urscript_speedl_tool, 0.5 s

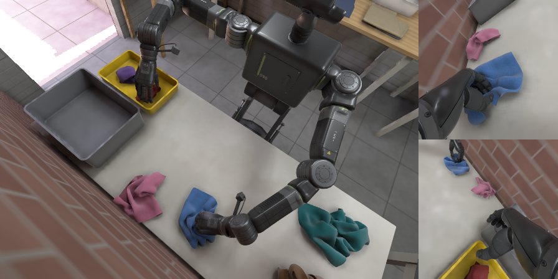R -189 709 547, 0 100 0, -24 0 -97, 75, tips 15 1 125, 21 91 126, 4 91 125, -12 92 122, -27 91 108. L 53 873 52, -2 100 0, 98 2 -21, 2, tips 17 -43 121, 22 -60 126, 4 -59 125, -13 -55 122, -28 -56 109. Base. Camera 892, 6 90 42, 100 -7 0

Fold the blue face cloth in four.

speedl(in_tool([-0.001, 0.002, 0.001, 0.00, 0.00, 0.00]), a=5) # right
rq_move(56) # right
set_thumb([0.000, 0.000, 0.000]) # right
set_index([0.000, 0.000, 0.000]) # right
set_middle([0.000, 0.000, 0.000]) # right
set_ring([0.000, 0.000, 0.000]) # right
set_little([0.000, 0.000, 0.000]) # right
speedl(in_tool([0.012, 0.005, -0.038, 0.00, 0.00, 0.00]), a=5) # left
rq_move(255) # left
set_thumb([0.001, -0.002, 0.000]) # left
set_index([0.000, 0.002, 0.000]) # left
set_middle([0.000, 0.002, 0.000]) # left
set_ring([0.000, 0.000, 0.000]) # left
set_little([0.000, 0.002, 0.000]) # left
set_base([0.000, 0.000, 0.000])
